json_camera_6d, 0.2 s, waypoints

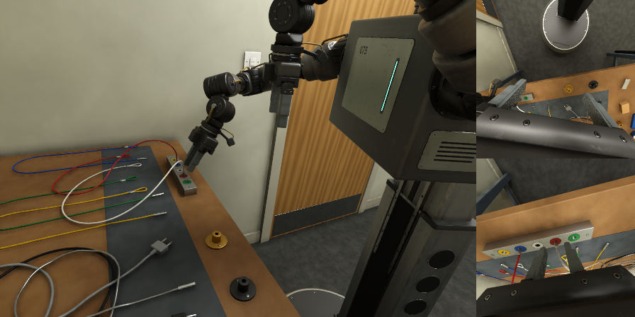R -161 21 870, -51 84 16, 44 42 -80, 34. L 94 -105 628, -8 90 43, 3 43 -90, 110. Base. Camera 1268, 8 -90 -43
{"right": {"position": [-0.161, 0.021, 0.870], "rotation": [0.738, 0.339, 0.584, 0.439, 0.415, -0.796], "gripper": 0.034}, "left": {"position": [0.094, -0.105, 0.628], "rotation": [0.997, 0.056, 0.060, 0.030, 0.431, -0.902], "gripper": 0.110}, "base": [0.000, 0.000, 0.000]}

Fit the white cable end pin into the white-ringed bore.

{"right": {"position": [-0.170, 0.033, 0.871], "rotation": [0.738, 0.339, 0.584, 0.439, 0.415, -0.797], "gripper": 0.029}, "left": {"position": [0.094, -0.105, 0.628], "rotation": [0.997, 0.056, 0.060, 0.030, 0.432, -0.901], "gripper": 0.110}, "base": [0.000, 0.000, 0.000]}
